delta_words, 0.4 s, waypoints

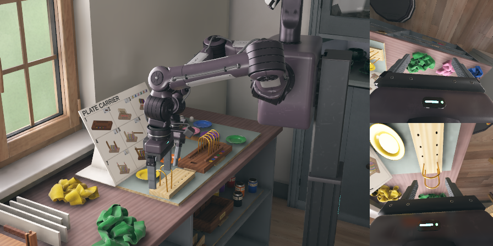R -67 833 1755, -15 95 -28, 88 -1 -48, 71. L -69 688 1348, 0 100 0, -31 0 -95, 110. Base. Camera 973, 0 36 93, 100 0 0

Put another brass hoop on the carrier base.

R left 1 down 50 near 1 tipnear 1 ccw 1 tipleft 1 L right 0 tipaway 0 B500500500
